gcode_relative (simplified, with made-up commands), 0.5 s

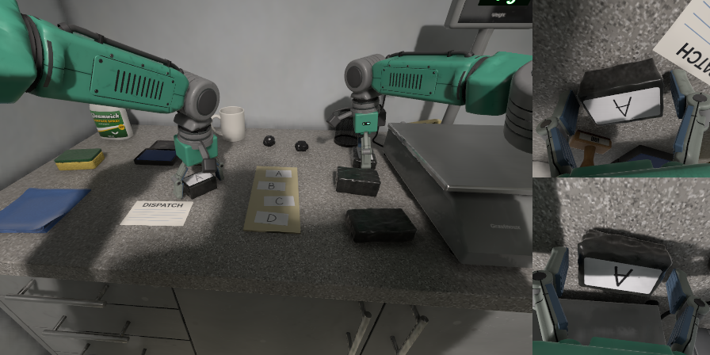R 665 -409 180, -7 -16 -98, 91 -42 0, 98. L 630 34 174, 15 8 -98, -50 87 0, 93. Base. Head -12 33. Camera 133 -22 506, 82 -17 -55, -21 -98 0

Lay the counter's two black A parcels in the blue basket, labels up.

T1 G91 G1 X-0.8 Y-0.1 Z-5.7
T2 G91 G1 X-0.4 Y-0.1 Z-0.1 A0.3 B0.0 C0.0 S92.6
